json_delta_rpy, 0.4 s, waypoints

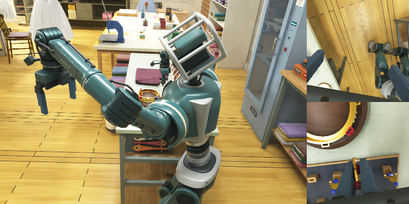R 422 -558 133, 3 -5 -100, 60 -80 6, 9. L 328 433 458, 0 0 -100, 0 -100 0, 110. Base. Camera -269 930 870, 40 -78 -48, -88 -48 5

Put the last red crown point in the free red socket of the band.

{"right": {"position": {"x": 27.7, "y": 21.1, "z": 5.0}, "rotation": {"roll": 0.4, "pitch": 0.2, "yaw": -35.8}, "grip": 0.00}, "left": {"position": {"x": 0.1, "y": -0.1, "z": 0.1}}}
